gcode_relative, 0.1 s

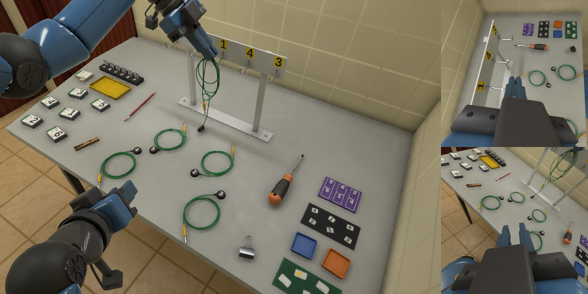R 375 96 974, 67 51 -54, 74 -51 43, 22. L 722 184 1083, 28 -58 -76, -96 -15 -24, 2. Camera 269 -224 1424, 52 42 -74, 65 -76 2

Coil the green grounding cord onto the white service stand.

T2 G91 G1 X8.3 Y2.7 Z0.2 A0.0 B0.0 C0.0 S3.3
